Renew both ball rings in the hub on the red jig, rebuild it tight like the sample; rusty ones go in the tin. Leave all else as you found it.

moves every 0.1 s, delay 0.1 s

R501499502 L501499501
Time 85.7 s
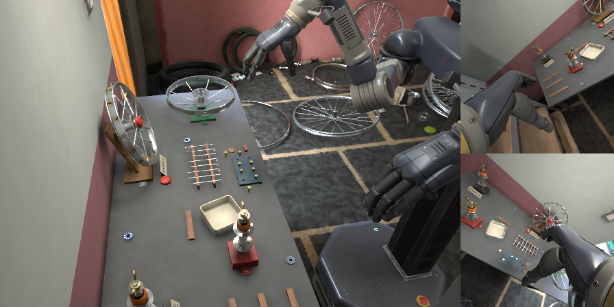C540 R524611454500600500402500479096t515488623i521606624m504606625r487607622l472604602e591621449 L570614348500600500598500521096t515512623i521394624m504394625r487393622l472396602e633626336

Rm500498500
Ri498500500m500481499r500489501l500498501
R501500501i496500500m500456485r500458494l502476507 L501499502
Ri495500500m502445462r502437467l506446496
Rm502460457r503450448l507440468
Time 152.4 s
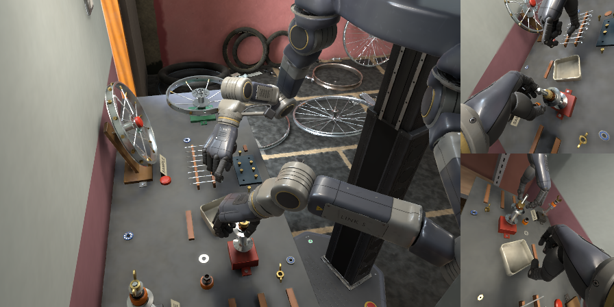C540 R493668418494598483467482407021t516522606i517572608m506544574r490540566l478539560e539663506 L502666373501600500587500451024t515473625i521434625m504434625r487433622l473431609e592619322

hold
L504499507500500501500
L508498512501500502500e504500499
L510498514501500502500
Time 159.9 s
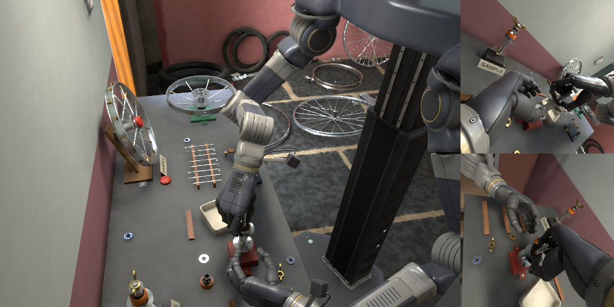C540 R505672379507600496450500413011t517529606i518565608m507543570r490540563l478539557e505652476 L508674361482512598598500518033t515477624i521429626m504429626r487428622l472426610e613653345

R501498501
R501496501
R500490500e492494497
R500484501t501505498i501495498m500500499l500501499e490491495
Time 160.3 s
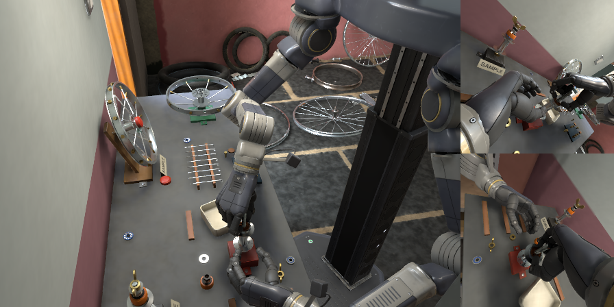C540 R505671379507600496450500413010t517529606i518565608m507543570r490541562l479539556e504651475 L508674361482512598598500518033t515477624i521429626m504429626r487428622l472426610e613653345

R501478501e490490493
R501474501t501507498i501493498m500500498r500501498l500501498e489488491
R501471501
R501471501t500508497i501492497m500501498
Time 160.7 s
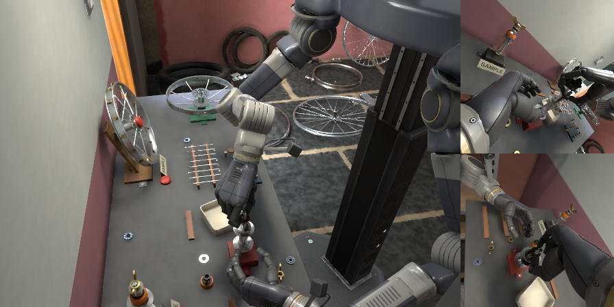C540 R505659379507600496450500413010t518529607i518564609m507543568r490542560l478541554e499646472 L508674361482512598598500518033t515477624i521429626m504429626r487428622l472426610e613653345

R501474500t501509496i502491495m500501498r500500498l500500499
R501479501
R501486501t501511496i502490495m500500498l500500499
hold
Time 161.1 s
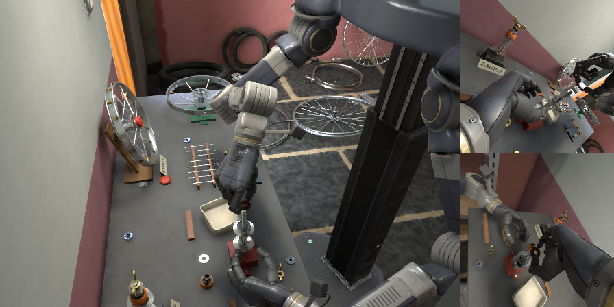C540 R505650379507600496450500413010t518529607i518564608m507544566r490542558l478541553e496641468 L508674361482512598598500518033t515477624i521429626m504429626r487428622l472426610e613653345

Rt501512495i502489495m500500498r500501498l501501498
hold
hold
Rt500513494i501488494m500501498l500500499 Lt499502501i500497501m500499500
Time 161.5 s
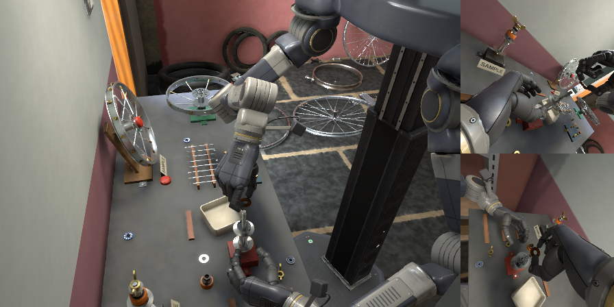C540 R505650379507600496450500413010t518529607i519564608m507544564r490542557l479542551e496641468 L508674361482512598598500518033t515477624i521429626m504429626r487428622l472426610e613653345

Lt499510502i500489502m500493501r500506497l500502499
Lt500521501i501476501m501482501r501522484l503516494
Lt501525499i502474499m502472500r502531464l507532478
Lt501524497i502478497m502478500r502522456l506531461
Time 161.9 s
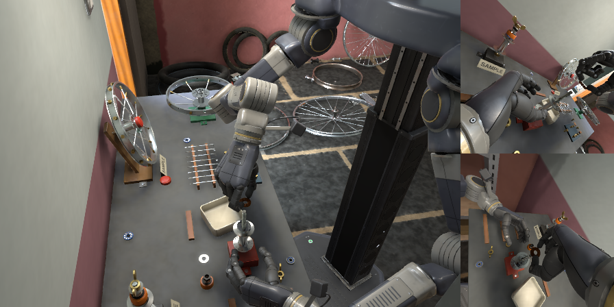C540 R505650379507600496450500413011t518529607i517564608m507545562r490543556l478542551e496641468 L508674361482512598598500518064t515492626i522411628m505416627r488445611l474438606e613653345

Lt500516497m501483498r501509467l504515462
Lr501501482l500503474
hold
Lr500499496l500500496
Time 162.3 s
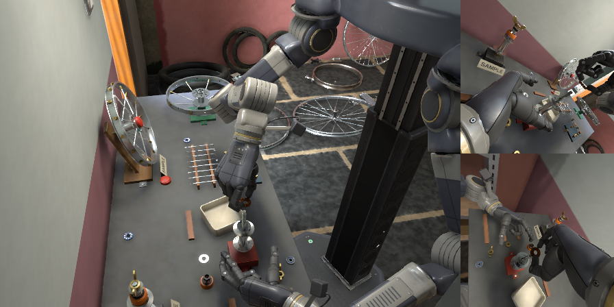C540 R505650379507600496450500413011t518529607i517564608m507545562r490543556l478542551e496641468 L508674361482512598598500518096t515512623i524396625m506394625r490461568l479461561e613653345

Lr500500498
Lr500500499l500500499
Rt501512494i502489495r499501499 Lr500500499
Rt501509496i502492497
R500500503500499500500t501506497i501494498 Lt500495501i500505500m500506500
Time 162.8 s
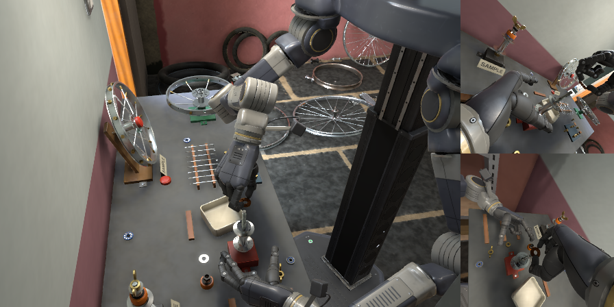C540 R505650379507600496450500413011t518529607i518564609m507545562r490543556l478542551e496641468 L508674361482512598598500518096t515513623i524396625m506394625r490460566l478461560e613653345

R497503509500498500500i501494497 L500502504t500488501i500512500m500513500
R494508517500497501500 L500504507t500488501i500510500m500513500
R489515527500495501500t500506497e507513532 L500505509t500487500i500506498m500513500
R485522536501492501500e513517543 L499505508t500487500i500508499m500512500
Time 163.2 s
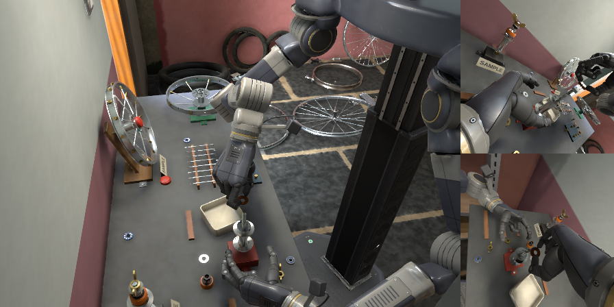C540 R501655387506600497456500410011t518529607i518564608m507545562r490543556l478542551e498645476 L508676364482512598598500518072t515497624i523409625m506411625r490460566l478461560e613654347

R483530542501491502500e524522548 L499504508t500487500i500512500m500512500
R483536543501490502500e533524548 L499504508t500487500i500513500m500512500
R484542540501491502500e540523542 L500504508t500489500i500512500m500512500
R486545534501493502500t500507497e542520533 L500503508t500501500i500501500m500501500
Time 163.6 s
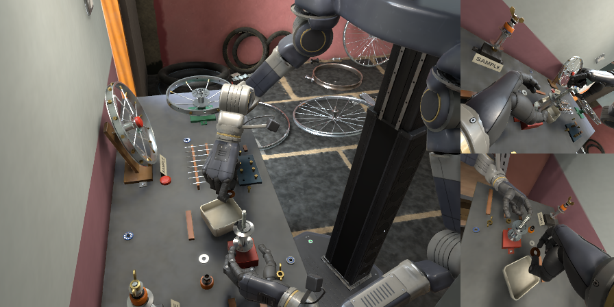C540 R494670403504600498468500405011t518529607i518564608m507545562r490543556l478542551e512655496 L507678366482512598598500518044t515483624i523423625m506424625r490460566l478461560e612655348

R490546524500495501500e539516521 L499502508t500496500i500503500m500502500r500500499l501499499
R494543515500496501500t500508497i501493497 L499502508t500498500i500504500m500503500r500499500l501500500
R497533507 L499501508t500496500
R500521503t501508496 L499500508i500501500m500501500r500500501
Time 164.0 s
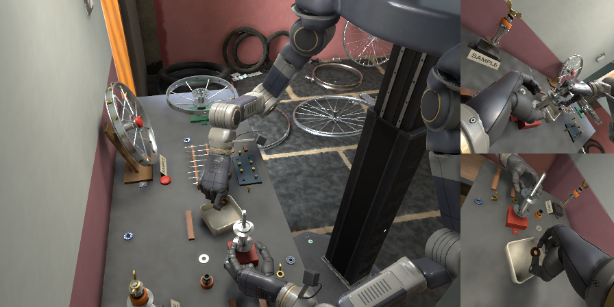C540 R491689410503600499473499404011t518529607i517564609m507545562r490543556l478542551e527661503 L507679370482512598598500518037t515480624i523428625m506428625r490459566l479461560e612656350

R501510501 L500500508t500490498i500504499m500504499r500500499l500500499
L500499508t500498500i500501500m500501500r500501500l500499500
L500499508t500494499i500504499m500503499r500500499l500500499
L499500508t500503501i500499501m500498501r500500501l500500501
